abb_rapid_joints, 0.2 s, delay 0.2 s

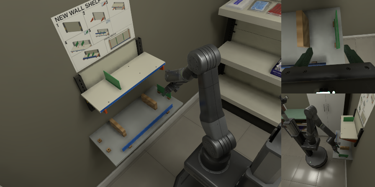R joints 17 31 100 23 22 -36, 539 -172 868, 50 1 -87, 1 -100 0, 85. Torso joints 377. Base. Camera -109 535 1858, 56 -41 -72, -68 -72 -13
MoveAbsJ [16.7,30.6,99.8,22.9,22.5,-36.1], vmax, fine, tool0;
g_MoveTo 85.1;
Set_torso [377.0];
Set_base [0.0,0.0,0.0];

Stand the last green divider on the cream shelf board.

MoveAbsJ [21.7,34.1,97.2,38.9,19.8,-55.5], vmax, fine, tool0;
g_MoveTo 40.0;
Set_base [0.1,0.0,0.0];
